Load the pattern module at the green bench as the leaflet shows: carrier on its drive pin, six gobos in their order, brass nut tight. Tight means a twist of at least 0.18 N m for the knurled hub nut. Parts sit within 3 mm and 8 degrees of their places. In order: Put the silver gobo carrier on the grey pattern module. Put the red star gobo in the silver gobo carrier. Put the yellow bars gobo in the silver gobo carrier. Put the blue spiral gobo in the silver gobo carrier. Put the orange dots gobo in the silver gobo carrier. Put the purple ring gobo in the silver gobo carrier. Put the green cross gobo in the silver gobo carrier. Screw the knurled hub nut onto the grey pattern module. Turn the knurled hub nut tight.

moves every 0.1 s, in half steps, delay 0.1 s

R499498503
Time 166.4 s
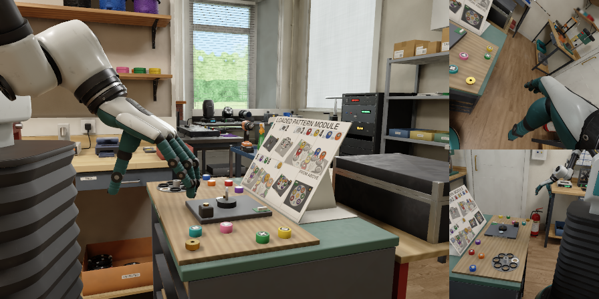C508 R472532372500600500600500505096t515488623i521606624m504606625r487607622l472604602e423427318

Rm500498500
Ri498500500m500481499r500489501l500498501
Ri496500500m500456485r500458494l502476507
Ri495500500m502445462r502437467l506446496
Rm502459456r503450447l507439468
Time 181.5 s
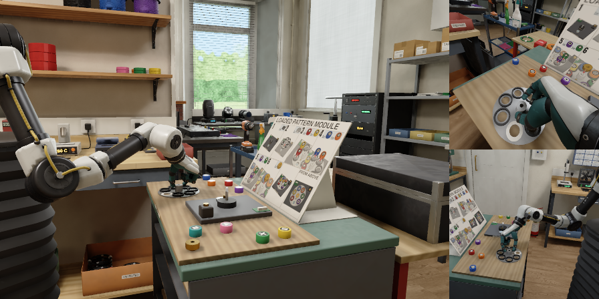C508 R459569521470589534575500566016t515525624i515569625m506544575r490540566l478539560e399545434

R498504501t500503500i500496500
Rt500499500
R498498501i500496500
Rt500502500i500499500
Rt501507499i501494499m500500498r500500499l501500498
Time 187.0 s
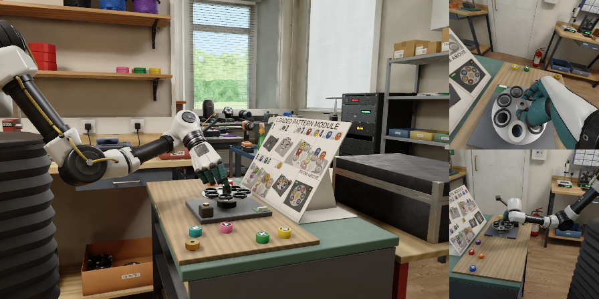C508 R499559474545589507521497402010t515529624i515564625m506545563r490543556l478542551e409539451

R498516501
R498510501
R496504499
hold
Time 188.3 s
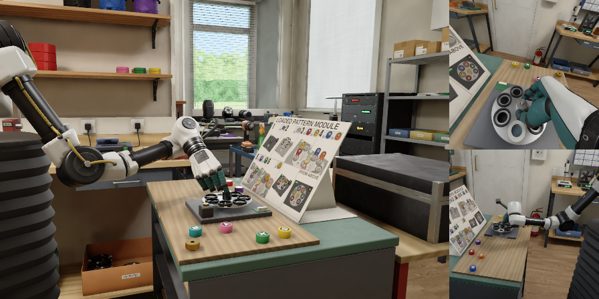C508 R499562474545589507521497402013t516528624i515566626m506545563r490543556l478542551e408540451

hold
hold
hold
R496490501m500499503r500498502l500499502
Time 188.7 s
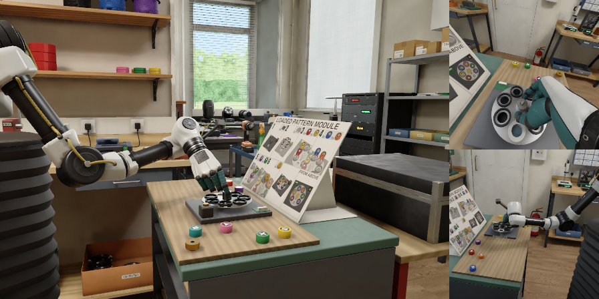C508 R499563474545589507521497402019t516524624i515570626m506545563r490543556l478542551e408540451

R496484501m500500506r500499504
R498470501t499499500m500500506r500498507l501498505
R498454501m500500506l501497504
R499444517500494500500m500500502r500500504l501499505
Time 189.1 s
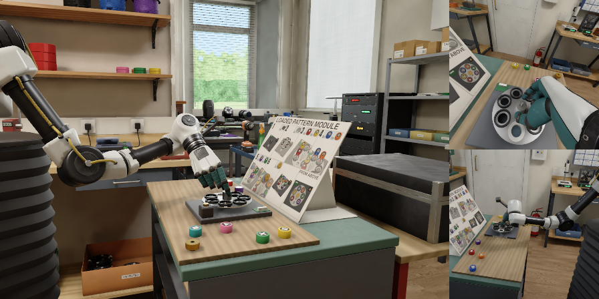C508 R499559474545589507521497402019t515523624i515571626m506544569r490541561l478540555e408540451

R499442547502484499500m500500502r500500502l501499504
R500460580501472497500t500498500i500501499m500500502r500500502l500500502
R499488604503462497500l500500501
R499512614503458497500i500501500m500500502r500500502l500500501
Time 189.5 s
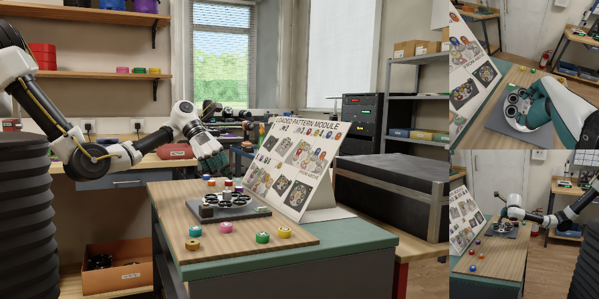C508 R499550485544588514534498406020t515522624i515571625m506544572r490541565l479539559e409538457

R500520616503458497500m500500502r500499501
R500520616503458497500
R502520618503456497500
R501520616503456497500
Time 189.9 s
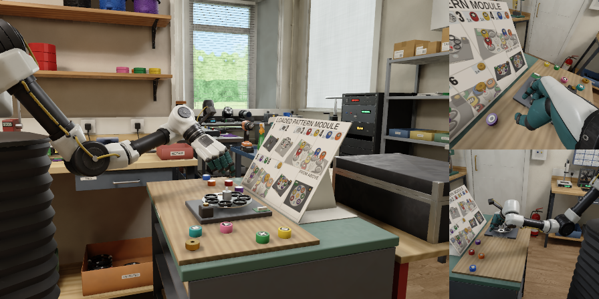C508 R500555509540588528559499419022t515521624i515572626m507544574r490540566l478539560e404538469

R501520616506456498500
R500520616506456498500
R501520614506458498500
R501518597504464499500
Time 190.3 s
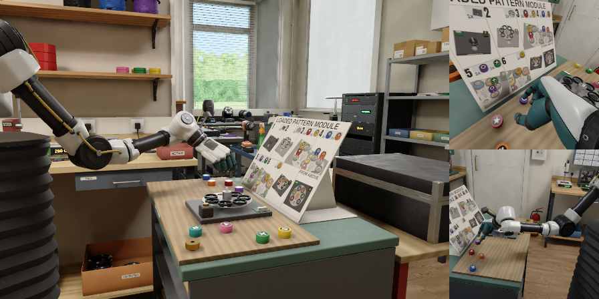C508 R500559532530586540580500440022t515521624i515572626m507544574r490540566l479539560e403535478

R501516571504474499500
R499512540502484499500
R499508515
R499504503
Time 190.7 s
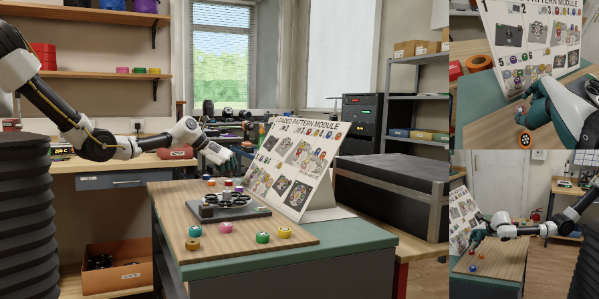C508 R500563545524586546589500454022t515521624i515572626m507544574r490540566l479539560e404530484

hold
hold
hold
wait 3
R497508499500504500500
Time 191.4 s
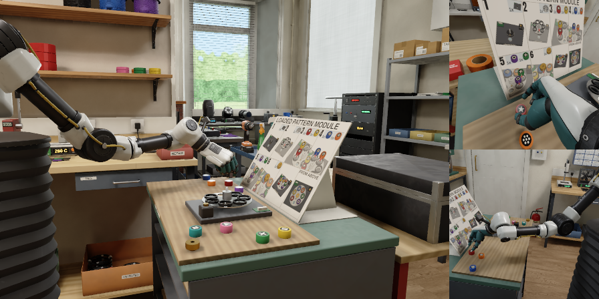C508 R500564546523586546589500454022t515521624i515572626m507544574r490540566l479539560e404530484

R496518499500508500500
R496526499
R496526499t500505500i500495500
R497522499
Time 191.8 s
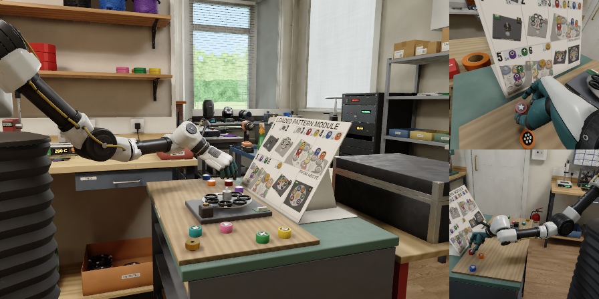C508 R500568545525586545587500451021t515521624i515572626m507544574r490540566l479539560e404530485

R497514499i500494500
Rt500504500i500494500
Rt500501500i500497499
Rt501505499i501494498m500500498r500501498l500501498
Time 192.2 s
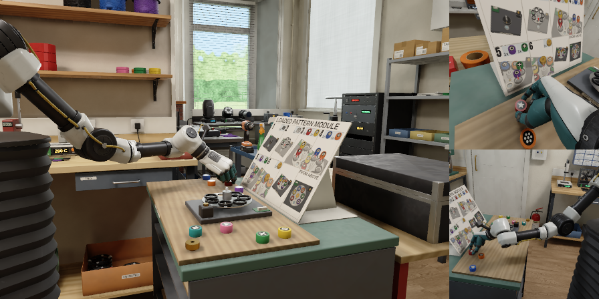C508 R500571545525586545587500451015t515525624i515567626m507544574r490540566l479539560e404530485

Rt501507498i501493498m500500497r500500497l501500497
Rt501509498i501492498m500500497r500500497l501501497
Rt500508498m500500497r500500497l501501497
Rm500500497r500500497
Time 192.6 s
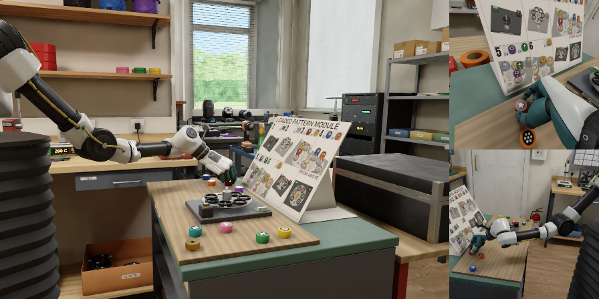C508 R500571545525586545587500451014t515526624i515566625m507544571r490540563l479540557e404530485

R497490497m500500497r500500497l500500498
R498476488t500508498m500500497r500500497l500500498
R502464463500496500500m500500497l500500498
R506458430500490500500m500500497r500501497l500501498
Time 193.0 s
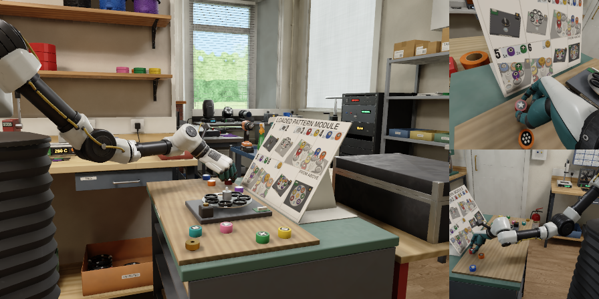C508 R500569544525586545587500451014t515526624i515566625m507544567r490540559l479540554e403531484

R508462400500486500500
R508468387500484500500i501491498m500500497l500501498
R509474383500484500500
R509478385500484500500m500501498r500501499
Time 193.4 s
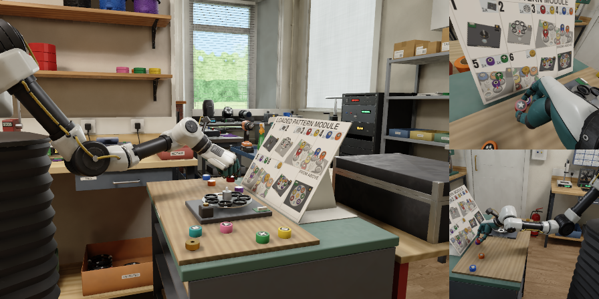C508 R502562524520586548591501460014t515526624i515566625m507544564r490541557l478541552e404538468

R509478385500484500500
R509478383500484500500
R507478385500484500500i501492498r499502499
R508478387500484500500
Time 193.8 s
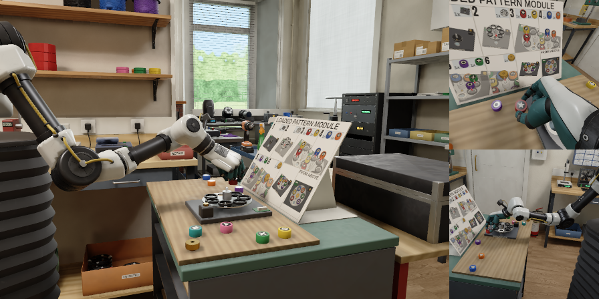C508 R504559501515585550595500470014t515526624i515566625m507545562r490542556l478541551e409540442

R506482405500486500500
R504488431500490500500
R502496461500494500500
R501502485
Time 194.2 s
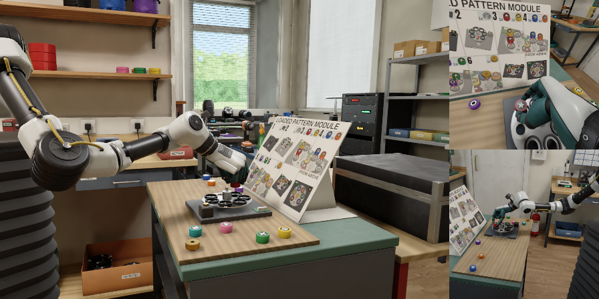C508 R506556484511585551598500478014t515526624i515566625m507545562r490543556l478542551e415529414

R499504498
R499504503
hold
hold
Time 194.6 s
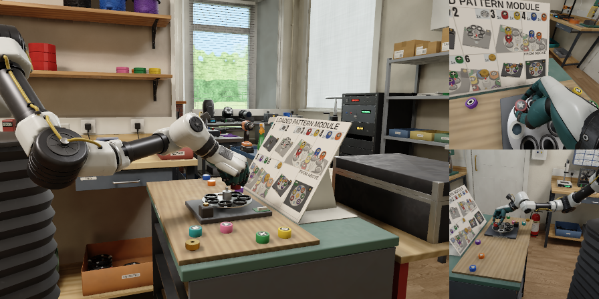C508 R506557483511585551598500479014t515526624i515566625m507545562r490543556l478542551e415528411

hold
R498504501
R497514503
R497518503
R498516501
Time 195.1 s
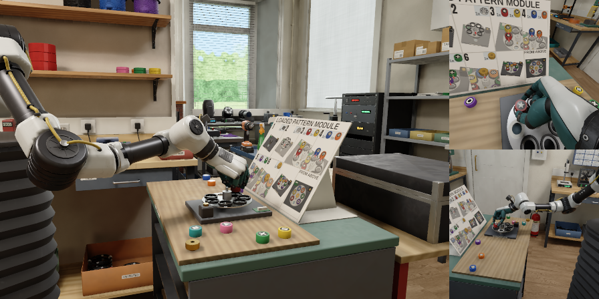C508 R506560483511586551598500479014t515526624i515566625m507545562r490543556l478542551e415528411

R498512501
R498508501
hold
hold
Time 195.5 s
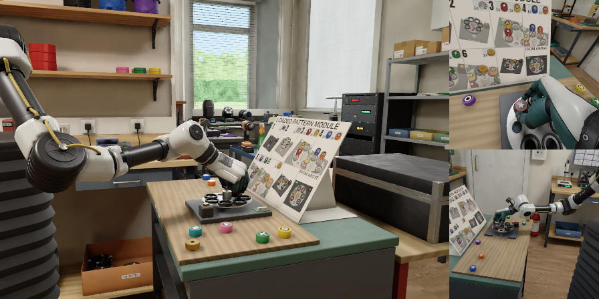C508 R506562483511585551598500479014t515526624i515566625m507545562r490543556l478542551e413530413

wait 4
Rt500506499i501494499
R496496501t500502500i500498500
R496488501t500499500i500501500
R498480501t500497500i500503500
R502470495500502500500t500496500i500503500
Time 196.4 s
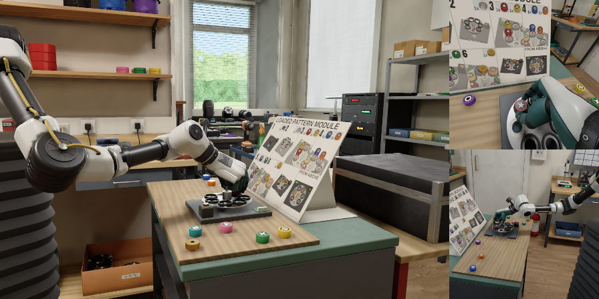C508 R506562483511586551598500479016t515525624i515567626m507545562r490543556l478542551e413530412

R507464483498504501500
R521472455494514502500t500499500i500503500m500499505r500499502l500499501
R536484426490522501500m500499506r500498506l501498505
R546498406489528504500m500500506r500498504l500499504
